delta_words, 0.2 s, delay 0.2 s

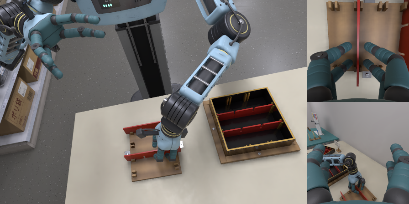R -210 264 343, 83 7 -55, -55 -2 -84, 112, tips 19 -66 131, 19 66 131, -19 66 131, -19 -66 131. L -92 637 259, -34 94 -4, -11 0 99, 20, tips 19 18 131, 19 -18 131, -19 -18 131, -19 18 131. Camera 687, -15 81 57, 98 18 0

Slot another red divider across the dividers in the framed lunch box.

R right 0 tipaway 0 L right 1 down 4 close 9t500496500i500505500m500504500r500495500
